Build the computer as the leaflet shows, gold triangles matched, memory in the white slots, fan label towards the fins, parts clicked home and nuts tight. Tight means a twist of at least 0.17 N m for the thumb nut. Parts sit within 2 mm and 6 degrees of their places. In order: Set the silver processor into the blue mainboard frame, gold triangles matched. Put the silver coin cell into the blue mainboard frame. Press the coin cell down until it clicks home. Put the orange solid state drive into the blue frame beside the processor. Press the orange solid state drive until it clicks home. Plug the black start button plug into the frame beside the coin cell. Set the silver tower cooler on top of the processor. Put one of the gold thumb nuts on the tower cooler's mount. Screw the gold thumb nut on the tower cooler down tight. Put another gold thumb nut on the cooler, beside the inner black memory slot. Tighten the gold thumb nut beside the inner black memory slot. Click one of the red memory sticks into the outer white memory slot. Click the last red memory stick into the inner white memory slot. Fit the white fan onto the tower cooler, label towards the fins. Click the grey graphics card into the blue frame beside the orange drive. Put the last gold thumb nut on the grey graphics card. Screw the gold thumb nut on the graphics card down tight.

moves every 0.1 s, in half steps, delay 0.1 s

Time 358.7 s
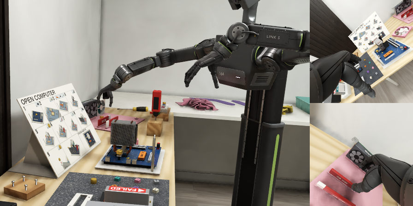C512 R436601704500600499406501534044t513511605i520568606m505568606r492534555l482533550e513538746 L538543540500600500600500496081t513510603i518411604m503410605r489410602l476412586e636504534

R503516499t501513497i500493499m500493498r500500499
R503516499t499500500i500497500m500498500r500500501
R503516499t500506499i500495499m500496499r500501500
R503516499t502523492i499486496m499487496r500501499l501500499
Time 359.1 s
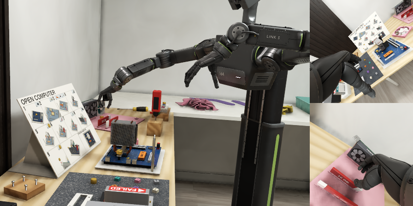C512 R436604704500600499406500534024t513523603i520560605m505560604r492534555l482533550e513539745 L538543540500600500600500496081t513510603i518411604m503410605r489410602l476412586e636504534

R503516499t500502500i500498500m500499500r500501500l501500500
R502516501t502516494i499491498m500492497r500500499l500500499
R502516501t499486504i501507502m501506503r500499501l500500501
R502514501
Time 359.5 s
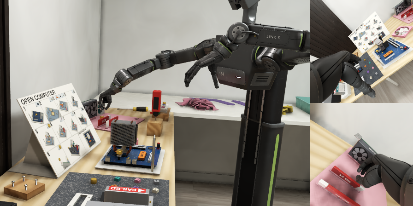C512 R436607704500600499406501534008t513532602i519553604m505554603r492534555l482533549e513540744 L538543540500600500600500496081t513510603i518411604m503410605r489410602l476412586e636504534

R502512501
R502510501
hold
R502504501
